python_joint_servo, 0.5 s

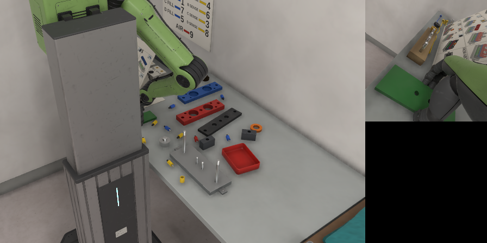R joints -50 25 107 -21 25, 179 -281 15, 0 -2 -100, 100 -2 0, 52, tips 15 13 125, 24 79 125, 6 80 125, -10 41 59. Torso joints 870. Base. Camera -1094 409 1085, 65 -47 -60, -58 -82 2
arm.servo_j([-0.864, 0.434, 1.867, -0.362, 0.434])
arm.gripper.move(0.052)
arm.move_thumb(0.015, 0.013, 0.125)
arm.move_index(0.024, 0.079, 0.125)
arm.move_middle(0.006, 0.080, 0.125)
arm.move_ring(-0.010, 0.041, 0.059)
torso.move(0.870)
base.move(0.000, 0.000, 0.000)

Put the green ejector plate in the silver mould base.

arm.servo_j([-0.941, 0.458, 2.099, -0.532, 0.458])
arm.gripper.move(0.038)
arm.move_thumb(0.016, 0.036, 0.121)
arm.move_index(0.022, 0.068, 0.124)
arm.move_middle(0.006, 0.066, 0.123)
arm.move_ring(-0.010, 0.042, 0.057)
